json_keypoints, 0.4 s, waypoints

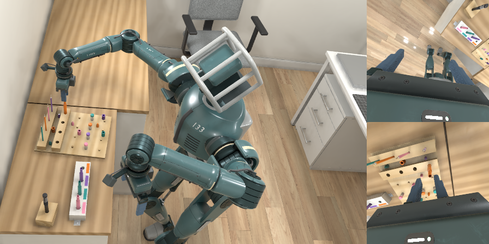R 459 -471 153, 0 0 -100, -42 -91 0, 30. L 439 253 451, 0 0 -100, 0 -100 0, 110. Base. Camera 734 791 1428, -41 -55 -72, -89 42 19
{"right": {"points": [458.5, -471.6, 273.4, 469.5, -448.8, 153.5, 448.5, -493.8, 153.3]}, "left": {"points": [439.3, 253.2, 570.7, 439.5, 188.2, 450.7, 439.4, 318.2, 450.6]}, "base": [0.0, 0.0, 0.000]}

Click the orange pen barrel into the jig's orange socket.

{"right": {"points": [457.8, -478.0, 269.2, 468.7, -455.5, 149.2, 447.7, -500.5, 149.1]}, "left": {"points": [439.5, 253.6, 570.5, 439.6, 188.5, 450.5, 439.6, 318.5, 450.5]}, "base": [-0.2, -0.1, 0.000]}
